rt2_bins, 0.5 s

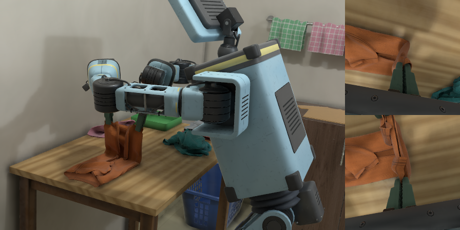R 414 23 952, 22 -4 -97, -4 -100 3, 3. L 547 23 954, -9 -7 -99, -2 -100 7, 3. Base. Camera -345 1518 1461, 37 -89 -26, -91 -41 8

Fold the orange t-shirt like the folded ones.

0 128 128 128 128 128 128 255 128 128 128 128 128 128 249 128 146 128
